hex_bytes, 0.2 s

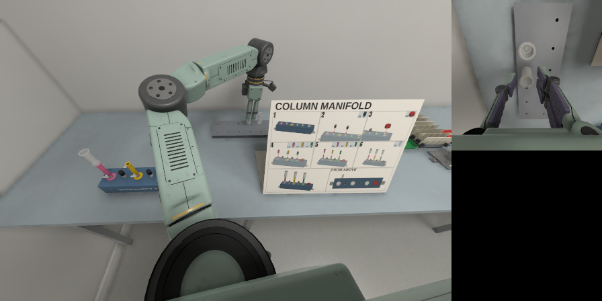R 111 415 570, 0 100 0, 2 0 -100, 39. Base. Head -10 50. Camera 488, 0 76 65, 100 0 0

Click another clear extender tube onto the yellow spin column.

80180280B800800800AD6800800800800800
